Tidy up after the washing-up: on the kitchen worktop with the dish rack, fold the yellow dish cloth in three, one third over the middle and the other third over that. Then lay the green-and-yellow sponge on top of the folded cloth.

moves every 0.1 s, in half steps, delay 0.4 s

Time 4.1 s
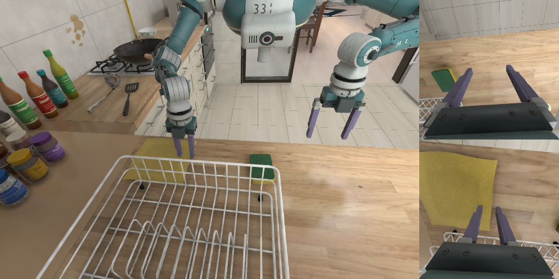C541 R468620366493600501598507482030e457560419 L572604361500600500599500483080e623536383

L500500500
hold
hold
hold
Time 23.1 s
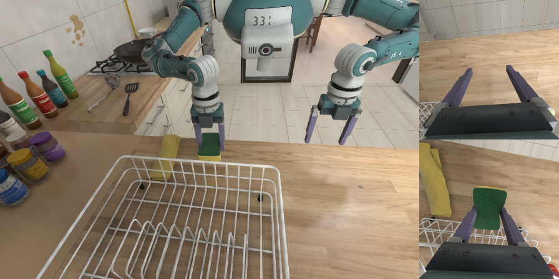C541 R487606361500600499599500488052e454551406 L572608361500600500599500483080e623542383

R424518518
R446522512500496502500
R462520508500494502500
R480514506
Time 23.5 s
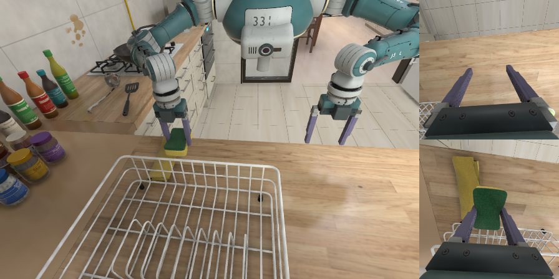C541 R463605367500600500599500484052e441546419 L572608361500600500599500483080e623542383

R494506502
hold
hold
hold
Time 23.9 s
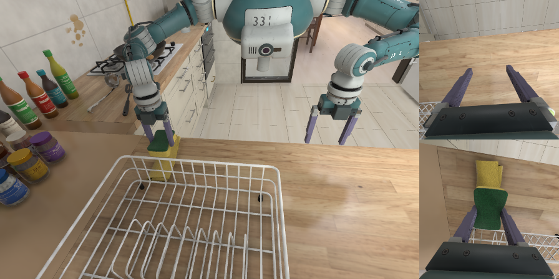C541 R450609370500600500599500487052e438545425 L572608361500600500599500483080e623542383

R500514500
R500530500
R500538500
R500534500502500500528
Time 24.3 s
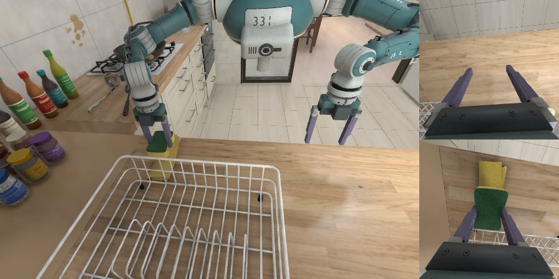C541 R449610371500600500599500488052e438545425 L572608361500600500599500483080e623542383

R500528500
R500520500
R500512500
hold
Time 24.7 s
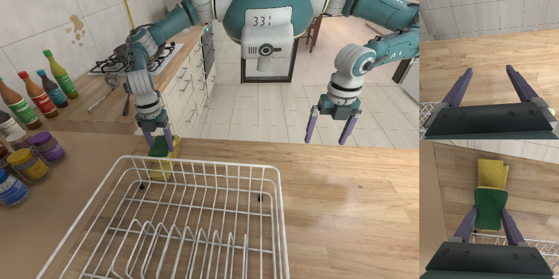C541 R449616371500600500599500488052e439547425 L572608361500600500599500483080e623542383

hold
hold
R500488500
R500474500
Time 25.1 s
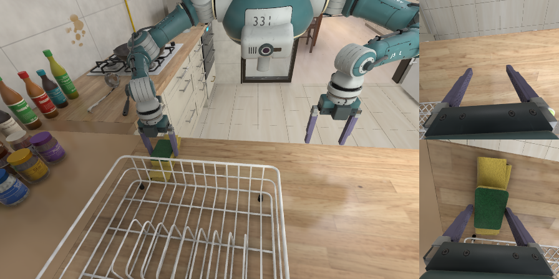C541 R449619371500600501599500488079e440549424 L572608361500600500599500483080e623542383

R500460500498502500500
R498446500
R500430500
R500418500500500498500
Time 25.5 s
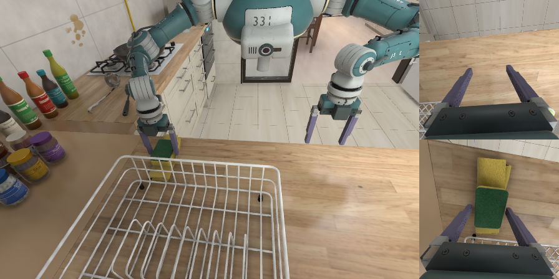C541 R449618371500600501599500488080e440549424 L572608361500600500599500483080e623542383

R500420500
R500430500e494468494
R500440500e496474494
R500454500
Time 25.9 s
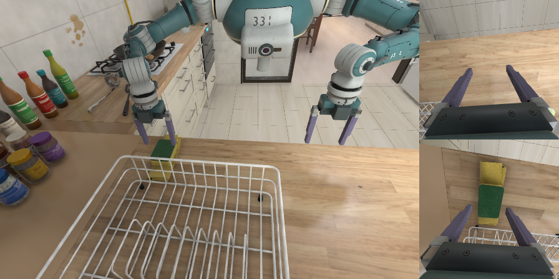C541 R449605371500600499599500487080e438545425 L572608361500600500599500483080e623542383

R500476500
R500492500
hold
hold
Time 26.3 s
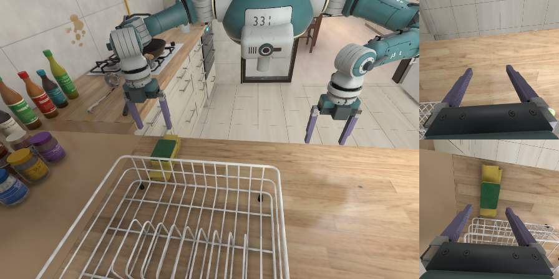C541 R449591371500600499599499487080e436539425 L572608361500600500599500483080e623542383

hold
hold
hold
hold
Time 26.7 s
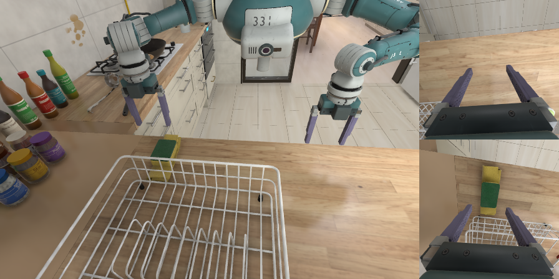C541 R449588371501600500599499487080e436538424 L572608361500600500599500483080e623542383

hold
hold
hold
hold
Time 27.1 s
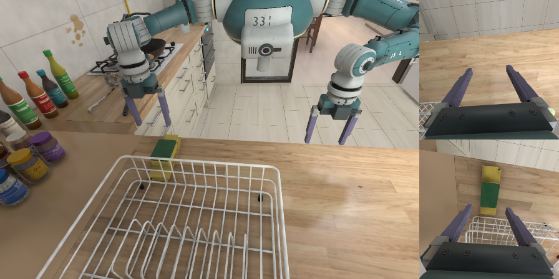C541 R449588371501600500599499487080e436538424 L572608361500600500599500483080e623542383

hold
hold
hold
hold
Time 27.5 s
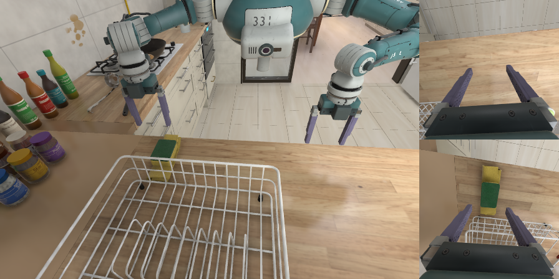C541 R449588371501600500599499487080e436538424 L572608361500600500599500483080e623542383

done
